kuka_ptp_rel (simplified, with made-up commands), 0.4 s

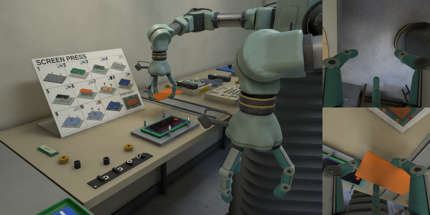R joints 89 26 -100 89 -120 96 -18, 532 -117 898, 0 -1 -100, -60 -80 1, 81, tips 0 -48 147, 42 24 146, -43 25 146. L joints 49 96 -61 118 -121 93 -82, 304 506 920, -1 1 -100, 20 -98 -1, 95, tips 0 55 146, 48 -28 146, -48 -27 147. Torso joints 377. Base. Camera 430 952 1229, 8 -94 -34, -100 -9 0

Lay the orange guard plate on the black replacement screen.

R: PTP_REL {A1 -0.80, A2 -12.49, A3 0.89, A4 -6.04, A5 -0.43, A6 0.56, A7 5.34}
R: GRIP(66.0)
L: PTP_REL {A1 0.02, A2 0.01, A3 0.03, A4 0.13, A5 -0.05, A6 0.07, A7 0.09}
L: GRIP(95.3)
